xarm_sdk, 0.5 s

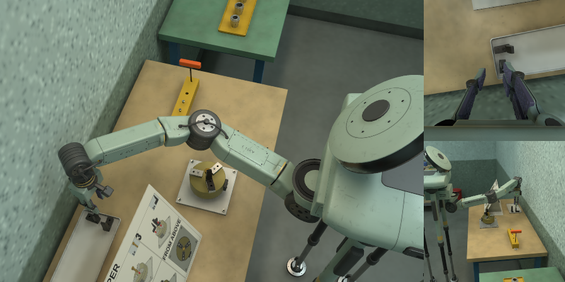R 833 161 106, -2 0 -100, 15 99 0, 36. Base. Camera 349 615 1351, 14 -52 -84, -96 -29 1
arm.set_servo_cartesian([832.5, 161.5, 106.1, -179.8, -1.0, 171.2])
arm.set_gripper_position(252)
base.move(0.0, 0.0, 0.0)

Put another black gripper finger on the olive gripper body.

arm.set_servo_cartesian([843.0, 184.2, 86.9, -180.2, 0.0, 174.7])
base.move(-0.2, -0.1, 0.0)
